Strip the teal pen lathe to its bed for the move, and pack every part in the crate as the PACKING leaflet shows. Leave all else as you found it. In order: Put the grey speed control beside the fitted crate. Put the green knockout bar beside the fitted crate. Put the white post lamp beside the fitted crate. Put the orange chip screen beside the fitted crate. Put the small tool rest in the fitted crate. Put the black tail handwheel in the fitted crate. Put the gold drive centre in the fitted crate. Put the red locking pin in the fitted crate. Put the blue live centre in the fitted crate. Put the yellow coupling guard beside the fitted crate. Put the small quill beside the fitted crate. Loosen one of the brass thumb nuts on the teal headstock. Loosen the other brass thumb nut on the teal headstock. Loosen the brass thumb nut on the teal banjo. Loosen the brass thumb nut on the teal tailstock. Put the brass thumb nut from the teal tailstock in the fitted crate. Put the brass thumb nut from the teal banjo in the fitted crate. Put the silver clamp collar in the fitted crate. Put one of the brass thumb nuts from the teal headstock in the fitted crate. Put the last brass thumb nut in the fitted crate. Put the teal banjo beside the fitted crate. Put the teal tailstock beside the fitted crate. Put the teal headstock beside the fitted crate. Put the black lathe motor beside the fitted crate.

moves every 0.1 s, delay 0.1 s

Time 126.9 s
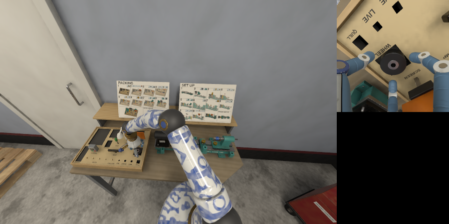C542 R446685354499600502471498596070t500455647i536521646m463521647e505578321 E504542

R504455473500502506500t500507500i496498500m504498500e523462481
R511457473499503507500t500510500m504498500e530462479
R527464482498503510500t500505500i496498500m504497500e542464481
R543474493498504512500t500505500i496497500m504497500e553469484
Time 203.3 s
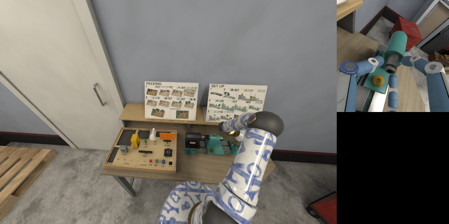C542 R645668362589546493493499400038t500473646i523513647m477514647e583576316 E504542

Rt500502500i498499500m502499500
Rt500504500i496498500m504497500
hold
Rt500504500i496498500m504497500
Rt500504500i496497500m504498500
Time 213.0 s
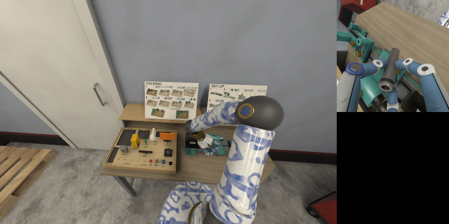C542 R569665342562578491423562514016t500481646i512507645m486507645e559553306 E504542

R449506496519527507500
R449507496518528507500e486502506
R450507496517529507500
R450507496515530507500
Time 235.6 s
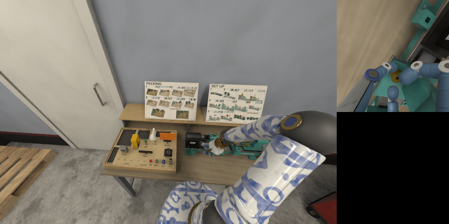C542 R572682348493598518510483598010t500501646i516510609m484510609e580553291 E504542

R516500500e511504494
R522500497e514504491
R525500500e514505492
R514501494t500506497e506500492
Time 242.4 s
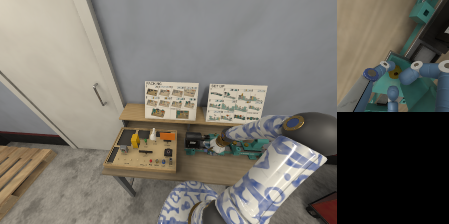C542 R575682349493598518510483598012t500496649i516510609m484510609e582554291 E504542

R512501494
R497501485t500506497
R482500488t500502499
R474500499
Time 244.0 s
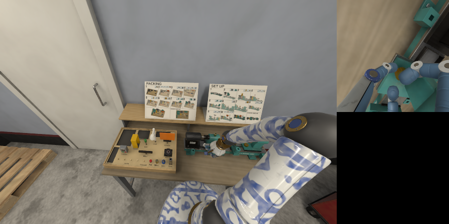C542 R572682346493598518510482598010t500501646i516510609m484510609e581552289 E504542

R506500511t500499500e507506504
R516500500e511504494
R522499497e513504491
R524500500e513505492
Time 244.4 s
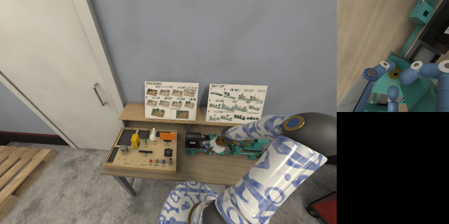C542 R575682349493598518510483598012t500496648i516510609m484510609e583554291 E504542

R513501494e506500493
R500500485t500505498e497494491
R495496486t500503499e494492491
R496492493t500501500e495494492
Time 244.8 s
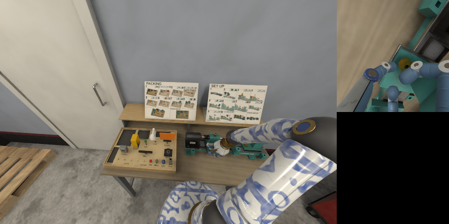C542 R579681345493598518510482598009t500500646i516510609m484510609e585554287 E504542

R497489499e496494493
R496488501t500499500e496495493
R497491501e497496495
R498495501e498498497
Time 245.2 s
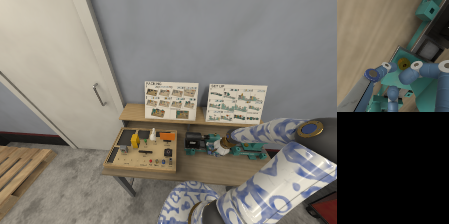C542 R577677344493598518510482598009t500500646i516510609m484510609e583551284 E504542

Re500499499
R500499500
hold
hold
R500490501499499500500
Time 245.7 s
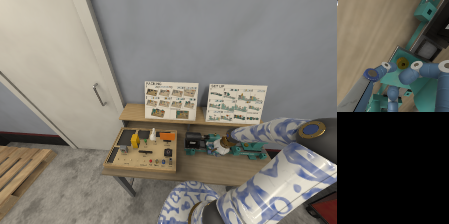C542 R577676344493598518510483598009t500500646i516510609m484510609e582551283 E504542

R502479503498497501500
R508469509495494503500
R514463517493490505500
R520465527491487507500
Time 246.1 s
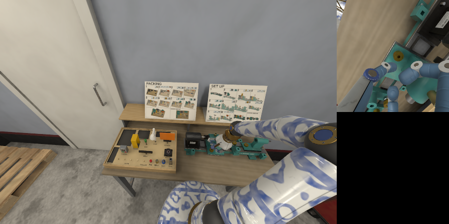C542 R580664348489599511502489599009t500500646i516510609m484510609e584551279 E504542

R525471534489485509500e534533522
R528478538488483509500e534543536
R530484539488483509500
R529495539489483509500
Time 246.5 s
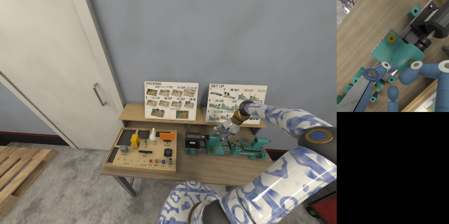C542 R589654361477597494482502598009t500500646i516510609m484510609e594561287 E504542

R527509536489484508500
R519528526491488506500
R511542516495493503500
R505544508498496501500
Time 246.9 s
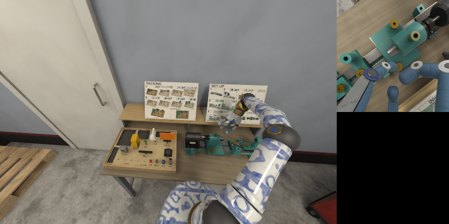C542 R598660373469592475462512592009t500500646i516510609m484510609e599585309 E504542

R502540503
R500530501
R500519500
R500510500
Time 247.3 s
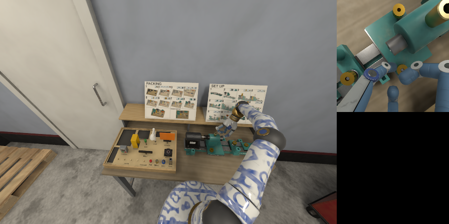C542 R599676375469591474459512591009t500500646i516510609m484510609e599597315 E504542

hold
hold
hold
R498506500500501500500
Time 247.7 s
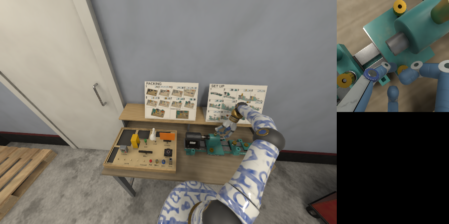C542 R599677375469591474460512591009t500500646i516510609m484510609e599597315 E504542

R496513501500501501500
R493514500e504509499
R490512499e503504498
R488508501
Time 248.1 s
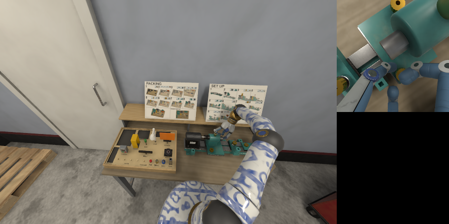C542 R597681374468591474460512591009t500500646i516510609m484510609e600599315 E504542

R488505503
R491503504
R494502504
hold
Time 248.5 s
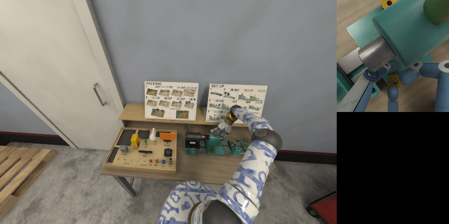C542 R593683376468591474460512591009t500500646i516510609m484510609e599599316 E504542

hold
R500499500
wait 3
R500500504
R501500508
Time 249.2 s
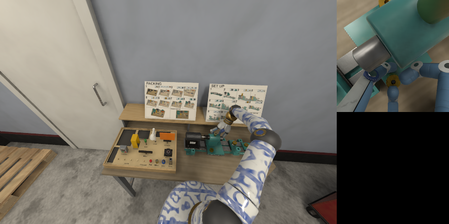C542 R592684376468591474460512591009t500500646i516510609m484510609e598600317 E504542

R509500507
R518500504
R522500508
R521501511t500505498
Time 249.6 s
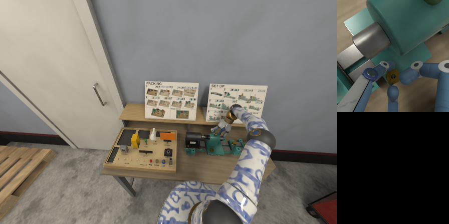C542 R596683379468591474460512591013t500495649i516510609m484510609e598603320 E504542

R514501500
R505500485t500507497
R491499480t500506497
R478499486t500502499
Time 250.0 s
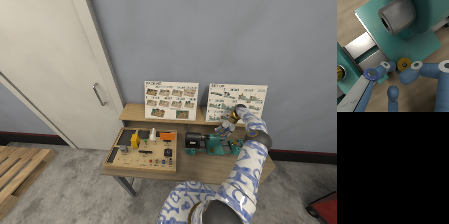C542 R601684378468591474460512591010t500499647i516510609m484510609e598605319 E504542

R476499501
R484499513t500499501
R500500513
R515500508
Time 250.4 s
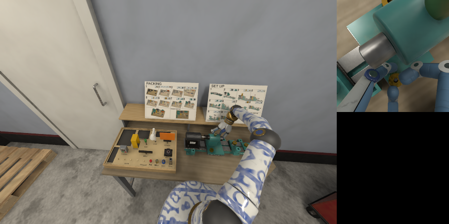C542 R593683377468591474460512591010t500501646i516510609m484510609e598600318 E504542

R522500508
R522501511t500505497
R514501500
R505500485t500508496e515489484
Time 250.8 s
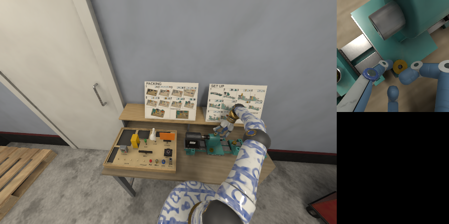C542 R600684381468591474460512591013t500494650i516510609m484510609e595607322 E504542

R491499480t500506497
R478499487t500501499
R476499502t500499500
R484499513t500498501
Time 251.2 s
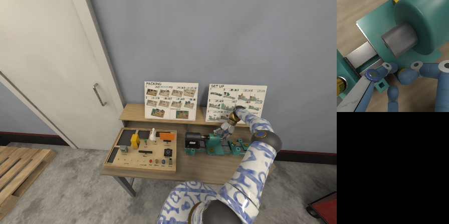C542 R597684375468591474460512591010t500502646i516510609m484510609e600601316 E504542

R501500513
R514500507
R522500508
R521501511t500506497
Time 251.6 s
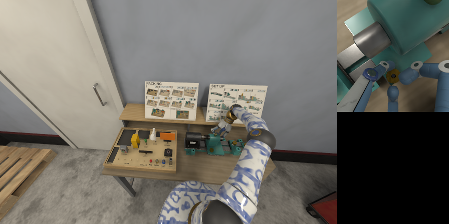C542 R596683379468591474460512591013t500495649i516510609m484510609e598603320 E504542

R514501500
R505500485t500508496
R491499480t500507496
R478499486t500501499
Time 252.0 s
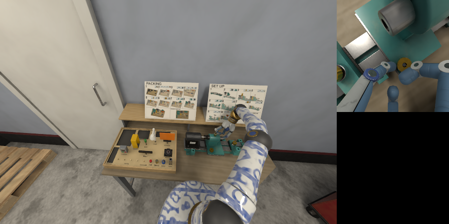C542 R601684378468591474460512591009t500500647i516510609m484510609e598605319 E504542

R477499501t500499501
R485499513
R500500513
R514500508
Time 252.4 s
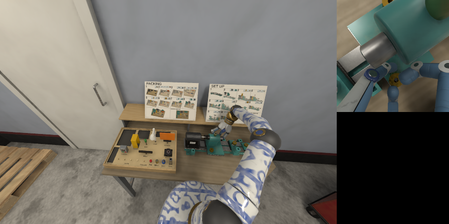C542 R593684378468591474460512591009t500500647i516510609m484510609e597602319 E504542

R521500508
R522501511
R514501500
R505500485t500508496e515490484
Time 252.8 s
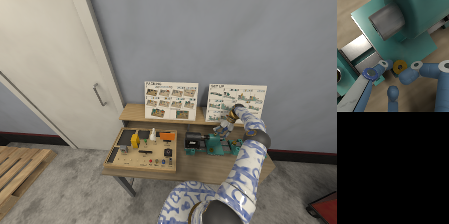C542 R600684381468591474460512591013t500494650i516510609m484510609e595607322 E504542

R491499480t500506496e517479478
R479499487t500501499
R476499502t500499501
R484499513
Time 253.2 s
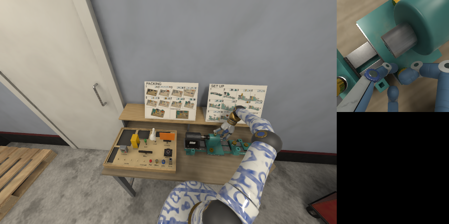C542 R597684375468591474460512591011t500502645i516510609m484510609e600601316 E504542

R500500513t500499501
R514500507
R522500508
R522501511
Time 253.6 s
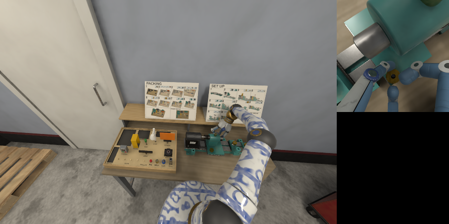C542 R596683379468591474460512591012t500495649i516510609m484510609e598603320 E504542

R514501500
R505500485t500508496
R491499480t500507496
R478500486t500501499
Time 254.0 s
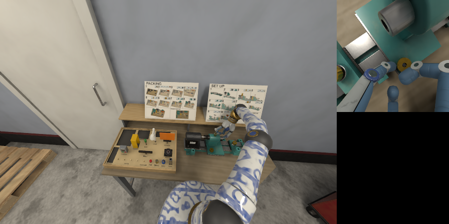C542 R601683378468591474460512591009t500500647i516510609m484510609e598605319 E504542

R476499502
R485498514t500498501
R501500513
R514500507
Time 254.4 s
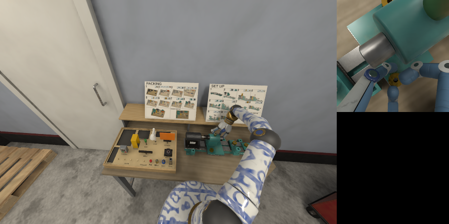C542 R593683378468591474460512591009t500499647i516510609m484510609e597602319 E504542

R521500508
R522501511
R514502500
R505500485t500508496
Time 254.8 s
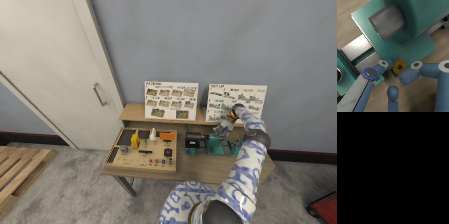C542 R601683381468591474460512591012t500496649i516510609m484510609e596607321 E504542

R491499480t500506497e517479478
R479499487t500501499e510480483
R477499502t500499501
R484499513
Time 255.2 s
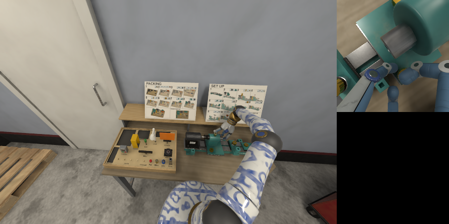C542 R597683375468591474460512591011t500502645i516510609m484510609e600600316 E504542

R500500513
R514500507
R522500508
R522501511t500505497
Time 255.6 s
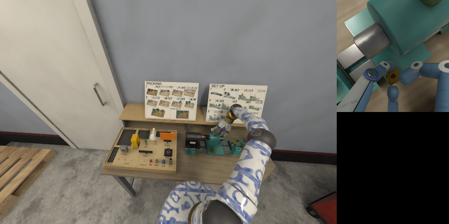C542 R597683379468591474460512591013t500494650i516510609m484510609e597605321 E504542

R514501500
R505500485t500508496
R491499480t500507496
R479499487t500502499
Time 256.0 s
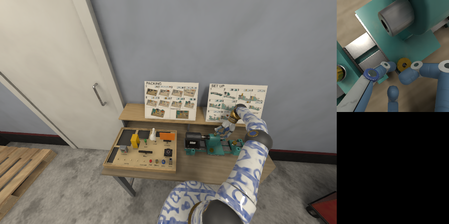C542 R601683378468591474460512591009t500500647i516510609m484510609e598605319 E504542

R476499502t500499501
R484499513
R500500513
R515500507
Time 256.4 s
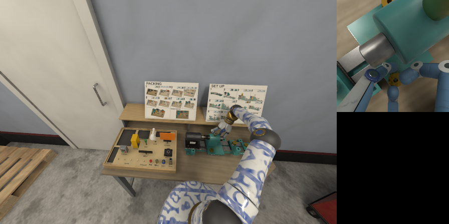C542 R593683377468591474460512591010t500501647i516510609m484510609e598600318 E504542

R522500508
R522501511t500505497
R514501500
R505500485t500508496
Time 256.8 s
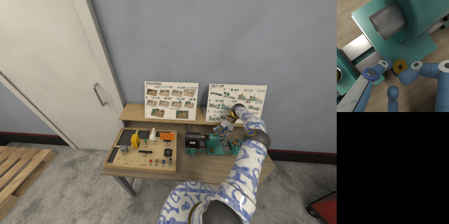C542 R600683381468591474460512591013t500494650i516510609m484510609e595607322 E504542

R491499480t500506497e517478478
R479499485t500501499
R482499492t500499500
Rt500498501
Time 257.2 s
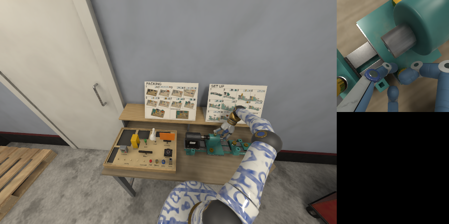C542 R597684374468591474460512591010t500502646i516510609m484510609e600600315 E504542

hold
hold
R494500509
R491499517
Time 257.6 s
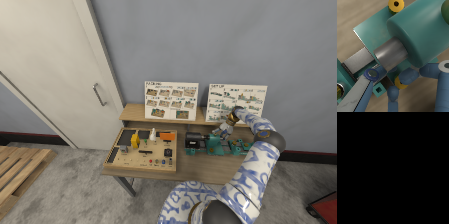C542 R595683374468591474460512591009t500500647i516510609m484510609e600599315 E504542

R500500515
R514500507
R522500508
R521501511t500506497
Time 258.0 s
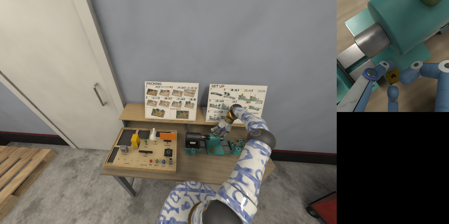C542 R596683379468591474460512591013t500495649i516510609m484510609e597603320 E504542

R513501500
R505500485t500508496
R491499480t500507497
R478499486t500501500
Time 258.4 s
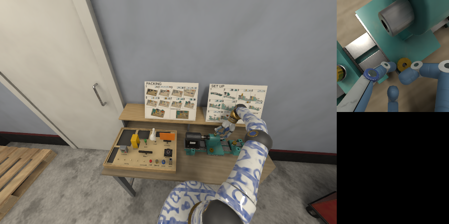C542 R601683378468591474460512591009t500500647i516510609m484510609e598605319 E504542

R476499501t500499501
R484499513t500497501
R500500514
R514500508t500499500
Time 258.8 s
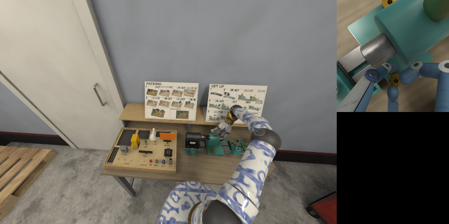C542 R593683377468591474460512591010t500501647i516510609m484510609e598600318 E504542

R522500508
R522500510
R514501500
R505500485t500508496
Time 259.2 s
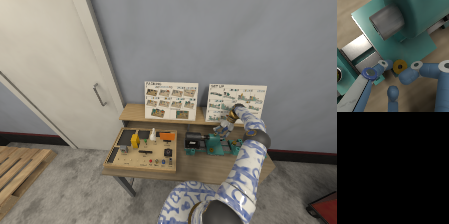C542 R600683381468591474460512591013t500494650i516510609m484510609e595607322 E504542

R491499480t500506497e517479478
R478499487t500501500e510480483
R477499502
R485499513t500498501
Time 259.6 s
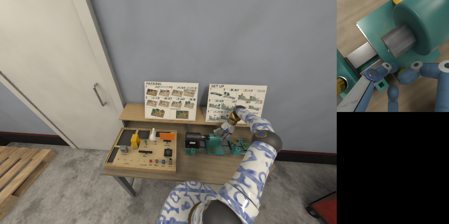C542 R597683375468591474460512591010t500502646i516510609m484510609e600600316 E504542

R500500513
R514500507
R521500508
R521501511t500506497
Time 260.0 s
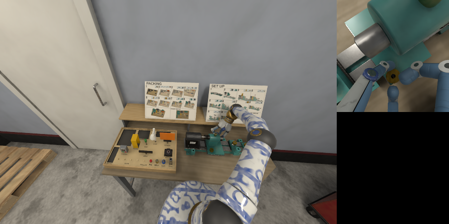C542 R596683379468591474460512591013t500495649i516510609m484510609e598603320 E504542

R514501500t500507496
R505500485t500508496
R491499480t500507497
R479499486t500502500
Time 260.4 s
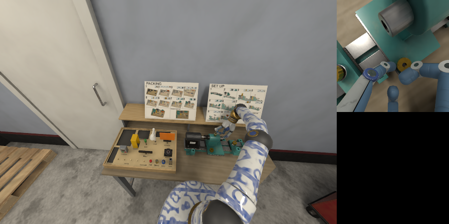C542 R601683378468591474460512591010t500499647i516510609m484510609e598605319 E504542

R477499502t500499501
R484499513
R500500513
R514500508
